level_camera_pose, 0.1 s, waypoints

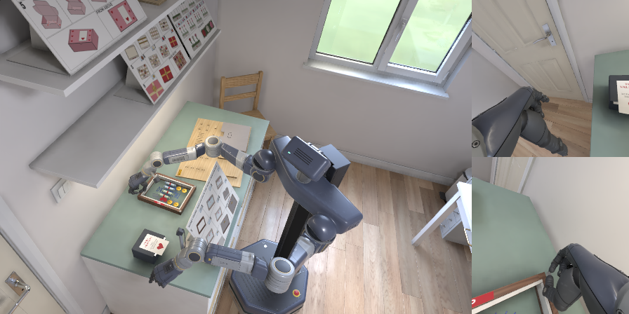R -400 1376 1053, -4 100 -2, -91 -4 -42, 0, tips 18 34 106, 19 56 108, 7 44 67, -10 41 60, -21 40 55. L -167 1220 535, -7 99 12, 91 2 42, 64, tips 15 7 125, 15 -101 125, 6 -44 74, -9 -40 66, -21 -40 60. Base. Camera 1422, 7 70 71, 100 -9 0
R400844513496600498409496458000t500500500i500500500m500500500r500500500l500500500 L458805384493599512591502542064t500500500i500500500m500500500r500500500l500500500 B500500500

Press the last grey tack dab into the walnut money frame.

R400845513496600498409496458000t500502498i500498499r500500499l500500499 L458805384493599512591501542064t501500500i500501500
